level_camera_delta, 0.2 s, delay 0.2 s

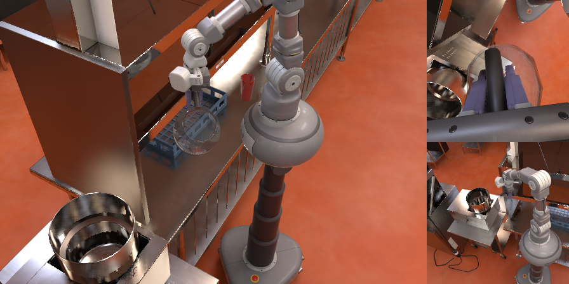R -50 954 1123, -3 100 -7, 98 5 20, 24. Camera 1563, 1 71 70, 100 -2 0

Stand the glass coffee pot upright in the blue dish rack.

R537490596457539499476
